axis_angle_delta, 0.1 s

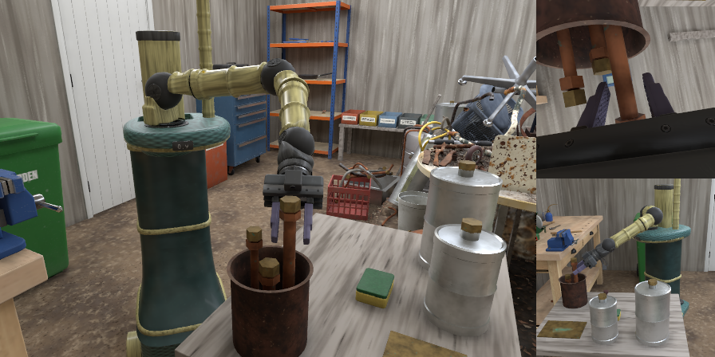R 759 178 207, 78 -33 -53, 39 92 0, 44. Camera 1297 -24 500, -91 27 -31, 29 96 0

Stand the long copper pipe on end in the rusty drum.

position: -0.3 0.1 0.2; rotation: 0.07 -0.55 0.83 0.2
